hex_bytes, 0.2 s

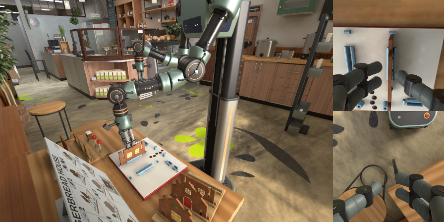R -181 286 1085, 0 100 0, 26 0 -97, 17, tips 0 -18 146, 12 17 147, -12 17 147. L -184 431 595, 6 100 -3, -63 7 78, 18, tips 0 18 145, 12 -17 147, -12 -17 147. Base. Camera 546, -1 42 91, 100 2 0

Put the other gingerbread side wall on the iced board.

800800800800800800DC18008008008008008008008008007A770E7A780981B97CDB7800800800800800800800800800800800800
